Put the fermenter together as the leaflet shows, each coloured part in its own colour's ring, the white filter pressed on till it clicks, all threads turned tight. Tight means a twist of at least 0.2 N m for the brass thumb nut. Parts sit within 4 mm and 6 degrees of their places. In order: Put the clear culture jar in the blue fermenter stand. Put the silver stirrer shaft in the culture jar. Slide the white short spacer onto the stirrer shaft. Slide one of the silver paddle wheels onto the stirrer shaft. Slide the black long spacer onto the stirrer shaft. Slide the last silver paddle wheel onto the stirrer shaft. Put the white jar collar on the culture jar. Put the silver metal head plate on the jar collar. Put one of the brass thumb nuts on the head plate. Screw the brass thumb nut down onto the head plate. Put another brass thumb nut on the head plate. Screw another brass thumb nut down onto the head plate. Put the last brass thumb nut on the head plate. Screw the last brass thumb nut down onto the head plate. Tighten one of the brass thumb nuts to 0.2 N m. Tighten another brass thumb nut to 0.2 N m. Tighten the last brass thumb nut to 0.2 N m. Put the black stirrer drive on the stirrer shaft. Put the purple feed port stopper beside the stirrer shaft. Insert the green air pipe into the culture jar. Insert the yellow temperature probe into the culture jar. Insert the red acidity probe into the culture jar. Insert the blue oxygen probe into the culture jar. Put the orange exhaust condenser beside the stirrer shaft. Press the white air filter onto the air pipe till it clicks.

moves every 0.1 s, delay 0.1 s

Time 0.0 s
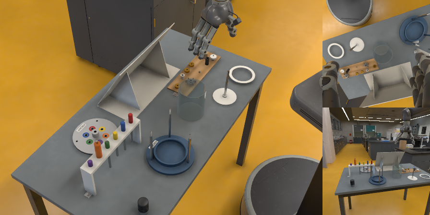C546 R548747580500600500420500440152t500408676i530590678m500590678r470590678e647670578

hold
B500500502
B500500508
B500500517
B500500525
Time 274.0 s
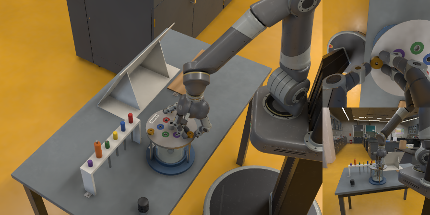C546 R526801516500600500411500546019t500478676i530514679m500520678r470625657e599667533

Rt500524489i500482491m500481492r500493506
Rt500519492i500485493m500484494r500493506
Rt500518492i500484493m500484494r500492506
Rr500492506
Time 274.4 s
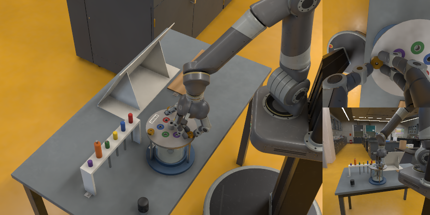C546 R527801516500600500411500546012t500482675i530512678m500518677r470618663e599667533

Rr500492506
Rr500492505
Rr500492505
hold
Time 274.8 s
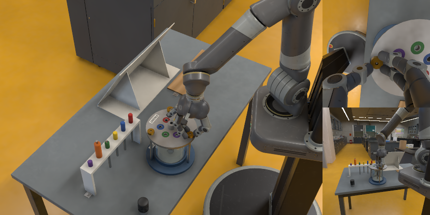C546 R526801516500600500411500546012t500482675i530512678m500518677r470607670e599667533

Rt500521491i500482492m500482493r500494503
R500500500500502500500t500525488i500479490m500479491
R501500499500516500500t500526488i500478490m500478491r500496502
R503500498500532501500t500524489i500480491m500480492r500495502
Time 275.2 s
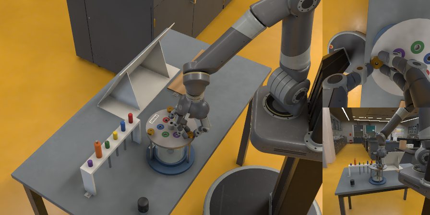C546 R527801516500600500414500550011t500482675i530511678m500517677r470600674e599667533

R503500496500539501500t500524488i500479490
R502500496500540500500t500525487m500480491r500496502
R501500496500539500500t500522489i500481491m500482492r500497501
R501500496500539500500t500525488i500479490m500479491
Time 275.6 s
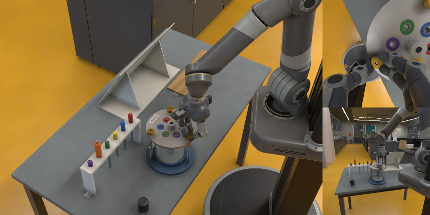C546 R528801515500600500455500589010t500483674i530511677m500516677r470596676e600667533

R501500496500540500500
R501500497500537500500t500522490i500483492m500479491
R500500498500523500500t500524489i500481491m500477490
R501500500500509500500
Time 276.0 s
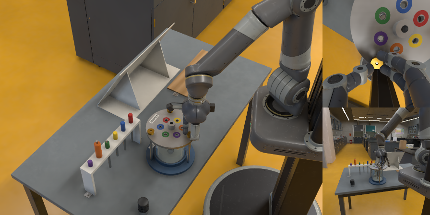C546 R528801513500600500508500600011t500483674i530509677m500518678r470594676e600667533

hold
hold
R500500499500511500500
R500500498500522500500
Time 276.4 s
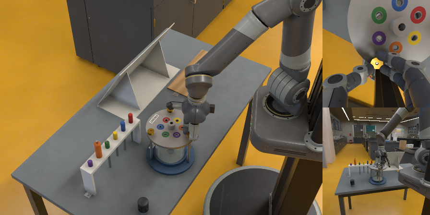C546 R528801513500600500513500599011t500483674i530509677m500518678r470594676e600667533

R500500498501525500500
R500501498501525500500
R500501498500526500500
R500500498500526500500
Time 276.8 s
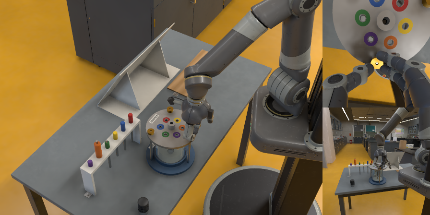C546 R527801512500600500548500588011t500483674i530509677m500518678r470594676e599667532

R499501498501526500500i500483491m500476489r500501500
R499501498501525500500
R500501499501516500500
hold
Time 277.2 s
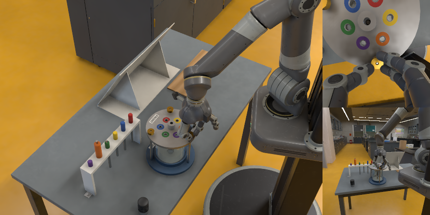C546 R527801511500600500576500565011t500484674i530508677m500519678r470595676e598667532

hold
Rt500517493i500487494m500480492
Rt500506498i500496498m500493498
Rt500499500i500501500m500501500
Rt500498500i500502500m500501500
Rt500497500i500503500m500502500
Rt500497500i500504500m500503500
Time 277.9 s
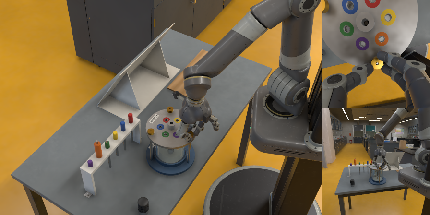C546 R526801511500600500577500564016t500482674i530510678m500521679r470595676e598667532

Rt500486501i500520500m500512500r500515492
Rt500483501i500524500m500511499r500517491
Ri500521500m500505500r500520487
Rt500496500i500507500r500515489
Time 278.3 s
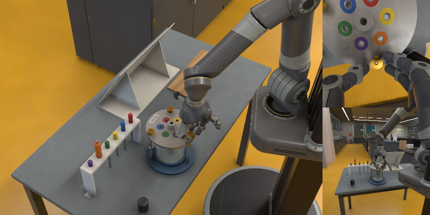C546 R527801511500600500577500563036t500470675i530525678m500530678r470606671e598667532

Rt500501500i500499500m500499500r500512491
Rt500503500r500508494
hold
Rr500501499
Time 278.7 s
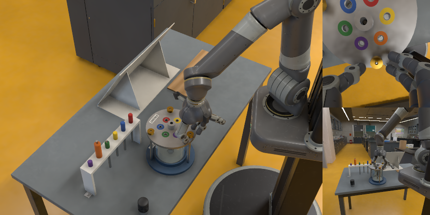C546 R527801511500600500577500563040t500467676i530531678m500531678r470624658e598667532

hold
R500497500500499500500t500503500i500497500m500496500
R499486500500494500500i500498500m500497500
R496476501500486500500t500511497i500492498m500491497r500499501
R493477501500472500500t500502500i500499500m500498500r500502498
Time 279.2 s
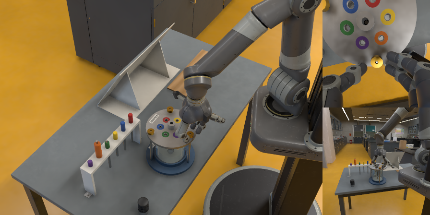C546 R527799511500600500575500567036t500469675i530529678m500528678r470622659e600667533

R489484501500461500500t500508498i500494499m500493499r500499500
R488492501500457500500t500497501i500501501m500503501r500503497
R488496501500456499500t500497501i500501501m500503501r500505496
R488499501500456499500r500503497
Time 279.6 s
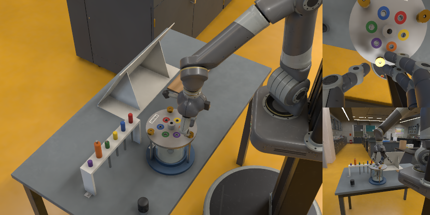C546 R523791511499600500530500595024t500475674i530525677m500523677r470619662e602666534

R488501501500456500500r500504496
R488501501500455500500r500502498
R489501501500455500500e491502492
R489502501500456500500
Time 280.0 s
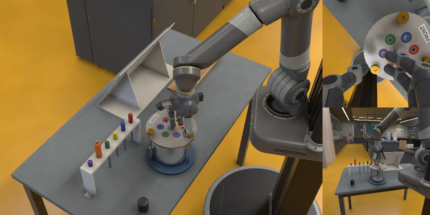C546 R517791512500600500463500593032t500472675i530526678m500527678r470624657e597667532

R489501500500456500500
R488501502500456500500
R487501502500455500500
R488502501500454500500
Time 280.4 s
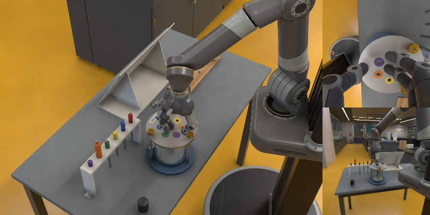C546 R512792512500600500412500548032t500471675i530526678m500527678r470625657e593668529

R488501501500453500500
R488501501500453500500
R487501502499454500500
R488502501499454500500
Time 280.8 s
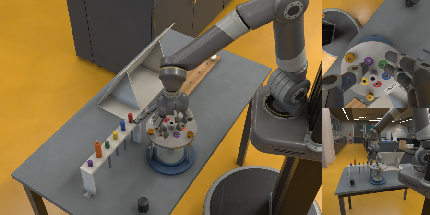C546 R507792512500600501402500479032t500471675i530526678m500527678r470625657e588669528

R488502501500454500500
R488501501500454501500
R488501501500454501500
R487501502500454500500
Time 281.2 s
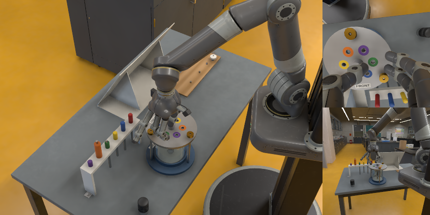C546 R501793513500600500440500420032t500471675i530526678m500527678r470625657e583671528

R488502501500454500500
R488502501500453500500e490504499
R488501502500453500500
R487501501500454500500
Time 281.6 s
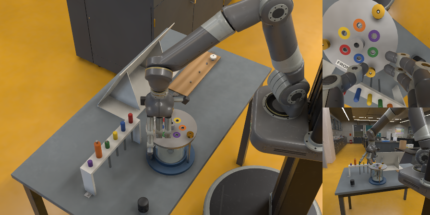C546 R496794513500600500508500400032t500471675i530526678m500527678r470625657e578672528

R487501501500454500500
R488501501500454500500
R488502501500454501500
R490501501500464501500
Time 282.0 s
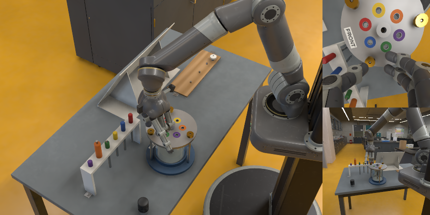C546 R490794514501600500572500430032t500471675i530526678m500527678r470625657e573674530

R496500501500483500500
hold
hold
R500500500
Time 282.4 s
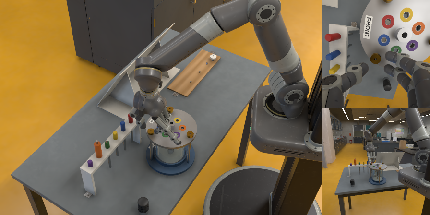C546 R488794514500600500591500458032t500471675i530526678m500527678r470625657e571675531

R499503500
R498507500
R499512500
R499516500
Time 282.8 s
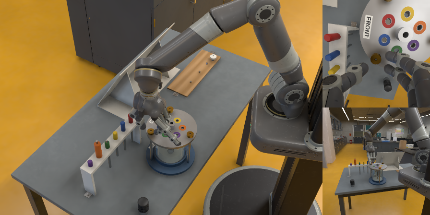C546 R487796514500600500590500457032t500471675i530526678m500527678r470625657e570676531

R500514500
hold
hold
hold
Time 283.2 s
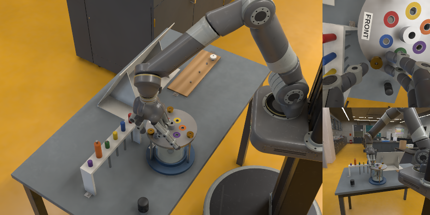C546 R487801514500600500590500457032t500471675i530526678m500527678r470625657e567677531

R500500500
Rt500504500i500496500m500495500
hold
Ri500496501m500495500
Rt500504501i500496501m500495500
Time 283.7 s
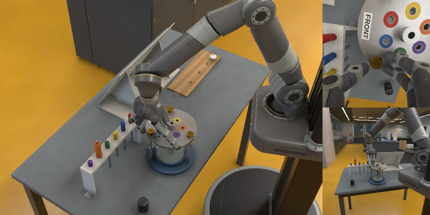C546 R487801514500600500590500457026t500474675i530524678m500523678r470625657e567677531

Ri500495500m500495500
R500500500t500504501i500494500m500495500
Rt500505500i500494500m500494500
Rt500501500i500494500m500500499
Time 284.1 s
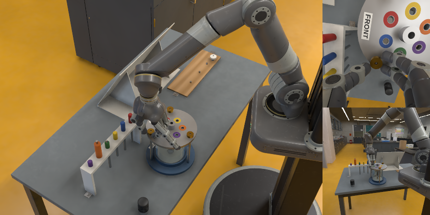C546 R487801514500600500590500457018t500477676i530519678m500519679r470625657e567677531

Ri500494499m500500499
Ri500494499
Rt500507497i500496498m500495498r500499501
Rt500517493i500489495m500487495r500494505
Rt500523491i500485493m500483494r500493506
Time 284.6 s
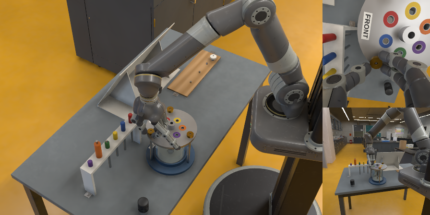C546 R487801514500600500590500457017t500478676i530513678m500519678r470625657e567677531

Rt500521491i500485493r500492506
Rt500521491i500483493m500483494r500492506
Rt500523489i500481491m500481492r500492506
Rt500526487i500479490m500479491r500492505
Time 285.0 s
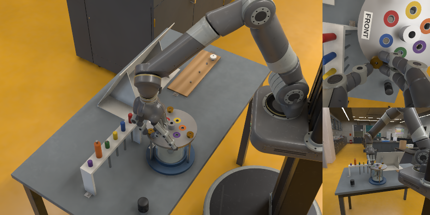C546 R487801514500600500590500457011t500481675i530512678m500516677r470616664e567677531

Ri500478490r500492505
Rt500526487r500492505
Ri500478489r500492505
Rr500492505
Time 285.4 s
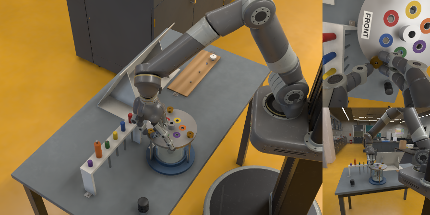C546 R487801514500600500590500457009t500482675i530512678m500515677r470606671e567677531

R500500502500511500500r500493503
R498500503500529500500
R498500504500542500500
R498500505500546500500r500498501e501500490
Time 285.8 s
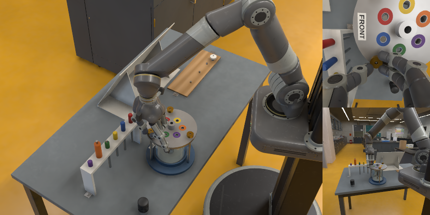C546 R486801514500600500580500440009t500482675i530512677m500515677r470597675e567677530

R499500505500546500500e501500489
R500500505500546500500e501500491
R502500504500536500500
R502500502500518500500
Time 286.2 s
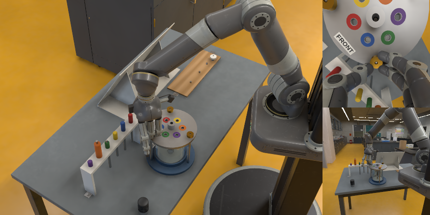C546 R485801516500600500523500403009t500482675i530511677m500514677r470595676e567677526

hold
hold
R503500501500511499500
R503500502500522499500
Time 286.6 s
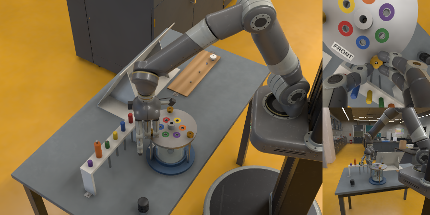C546 R485801516499600500508500400008t500482675i530511677m500514677r470595676e567677525

R503500503500526500500
R503500502500526500500
R504500502500526499500
R504500502500526499500
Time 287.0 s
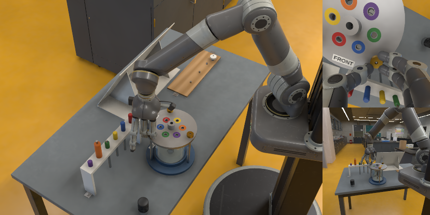C546 R485801518499600500474500403009t500482675i530511677m500515677r470595676e568677524

R504500501500527500500
R504500501500525500500
R502500500500516500500t500525488i500481491m500477490
hold
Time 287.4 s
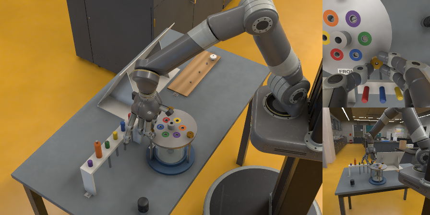C546 R486801519499600501441500420011t500483674i530509677m500517678r470595676e568677522

hold
Rt500518492i500486493m500481492
Rt500506498i500495498m500493498
Rt500499500i500501500m500501500
Rt500498500i500502500m500502500
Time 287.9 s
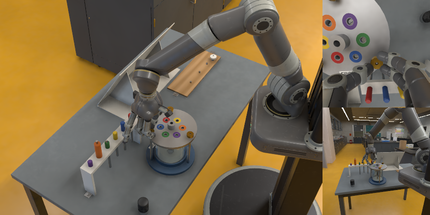C546 R486801519499600501437500422013t500482675i530510677m500519678r470595676e569677522

Rt500498500i500503500m500502500
R500501499t500497500i500505500m500503500
Rt500487500i500520500m500512499r500515492
Rt500484501i500524500m500510500r500517491
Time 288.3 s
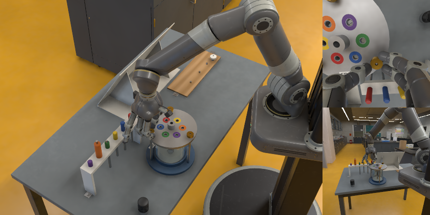C546 R486801518500600501436500423021t500478675i530514677m500522678r470595676e569677522

Ri500516501m500507500r500519488
Rt500496500i500505500m500502500r500516489
R500499501t500501500i500499500r500513490
R500494500i500498500
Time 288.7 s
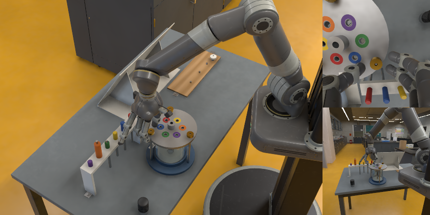C546 R486801518500600500436500423042t500465676i530532678m500531678r470619662e568677522

R500489500
R500492500r500504497
R500497500
Rr500502498
